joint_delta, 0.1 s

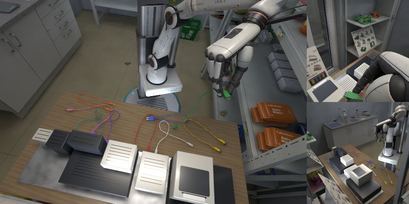R joints -22 10 54 -88 124 63, 629 43 446, 48 2 -87, 2 -100 -1, 2, tips 21 50 176, 23 82 179, 9 64 89, -15 61 80, -31 59 72. Torso joints 343. Base. Camera 866 -269 810, -54 18 -82, 23 97 5

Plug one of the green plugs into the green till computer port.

R529485477497512449498t504519494i504480493m500499501r500500500l501500500 B500500500
